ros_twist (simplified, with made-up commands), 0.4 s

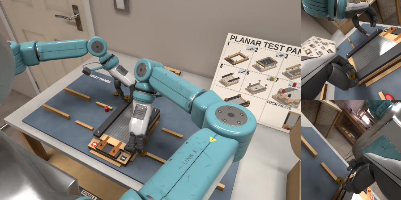R 404 -103 76, 0 1 -100, -99 -12 0, 36, tips 15 22 124, 24 72 125, 6 72 125. L 569 57 68, 0 0 -100, -13 99 0, 16, tips 16 -31 124, 24 -61 125, 7 -64 125. Base. Camera 64 -313 614, 66 35 -67, 47 -88 0

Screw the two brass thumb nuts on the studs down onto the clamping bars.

right_twist: {linear: {x: 0.001, y: -0.006, z: -0.090}, angular: {x: 0.00, y: -0.02, z: 0.06}}
right_gripper: {position: 0.036}
right_thumb: {thumb_x: 0.000, thumb_y: 0.000, thumb_z: 0.000}
right_index: {index_x: 0.000, index_y: 0.000, index_z: 0.000}
right_middle: {middle_x: 0.000, middle_y: 0.000, middle_z: 0.000}
left_twist: {linear: {x: 0.000, y: 0.000, z: 0.000}, angular: {x: 0.00, y: 0.00, z: 0.00}}
left_gripper: {position: 0.001}
left_thumb: {thumb_x: -0.004, thumb_y: 0.000, thumb_z: -0.002}
left_index: {index_x: 0.000, index_y: 0.000, index_z: 0.000}
left_middle: {middle_x: 0.000, middle_y: 0.000, middle_z: 0.000}
cmd_vel: {linear: {x: 0.000, y: 0.000}, angular: {z: 0.000}}
